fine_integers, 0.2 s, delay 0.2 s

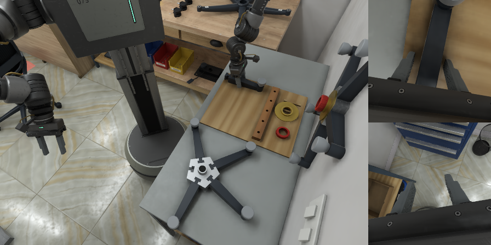R 412 -333 173, 55 -13 -82, -23 -97 0, 56. L 178 529 27, 19 20 -96, 74 -67 0, 54. Camera 896 90 884, -54 9 -83, 25 97 -7
41231,-33302,17337,29185,-3349,9097,5583,17849,52893,2731,-27491,-12143,-3914,5436

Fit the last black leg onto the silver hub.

41228,-33329,17331,29185,-3353,9100,5583,17873,52855,2697,-27443,-12101,-3840,2036
